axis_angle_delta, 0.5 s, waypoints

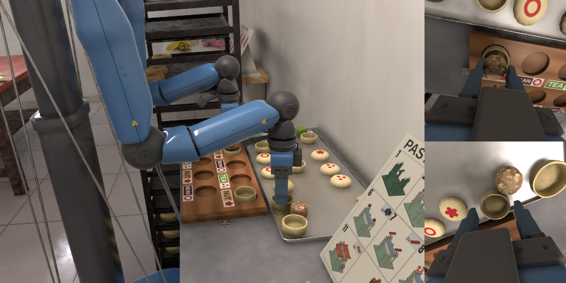R 428 -159 50, 0 0 -100, -26 -97 0, 65. L 335 141 78, 0 0 -100, 0 -100 0, 41. Base. Camera 242 -934 544, 3 91 -40, 100 -6 -7

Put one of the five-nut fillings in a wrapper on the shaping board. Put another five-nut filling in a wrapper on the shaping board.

right position: 0.1 -0.1 -1.8; rotation: 0.16 -0.49 0.86 0.1; gripper: 5.9
left position: 0.1 0.0 -2.4; rotation: -0.19 0.93 -0.31 0.3; gripper: 3.9
base: 0.1 0.0 0.0
